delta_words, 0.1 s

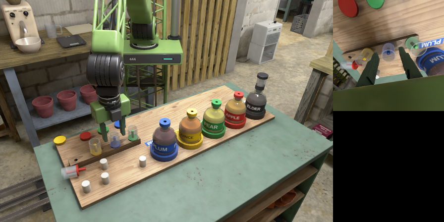R -162 561 646, 0 100 0, 84 0 54, 51. Base. Camera 638, 1 58 82, 100 -2 0

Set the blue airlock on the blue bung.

R down 13 tipaway 1 close 9 B500500500
